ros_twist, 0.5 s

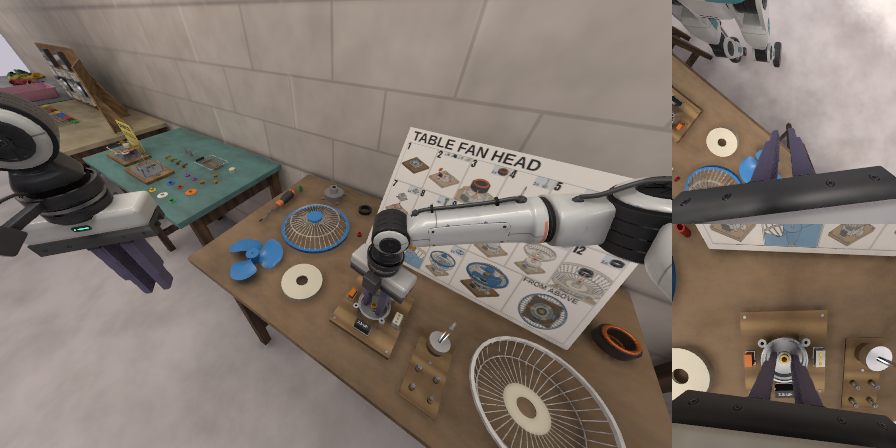R 421 -108 38, 0 0 -100, -71 -70 0, 26. L 381 300 228, 0 0 -100, -25 97 0, 17. Base. Camera 153 -3 567, 73 -3 -68, -4 -100 0

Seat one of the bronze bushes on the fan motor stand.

right_twist: {linear: {x: -0.006, y: -0.054, z: 0.065}, angular: {x: 0.04, y: -0.01, z: -0.22}}
right_gripper: {position: 0.075}
left_twist: {linear: {x: 0.000, y: 0.000, z: 0.000}, angular: {x: 0.00, y: 0.00, z: 0.00}}
left_gripper: {position: 0.017}
cmd_vel: {linear: {x: 0.000, y: 0.000}, angular: {z: -0.001}}
